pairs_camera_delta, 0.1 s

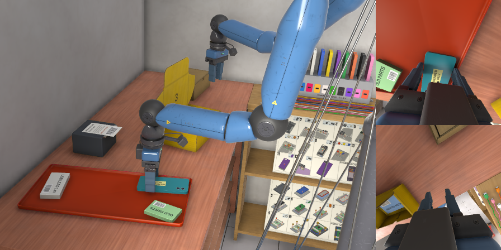R 115 -199 1789, -5 90 43, 63 -30 71, 35. L -108 166 1286, -5 89 45, 5 -44 89, 73. Base. Camera 725, 4 -90 -43

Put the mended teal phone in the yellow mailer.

R: position x=-2 y=+0 z=+0 rotation rx=+0.0 ry=+0.0 rz=-0.1 | L: position x=+0 y=+6 z=+1 rotation rx=-1.1 ry=+0.1 rz=-0.3 grip=-2 | base forward=+0 left=+0 turn_left=+0.0
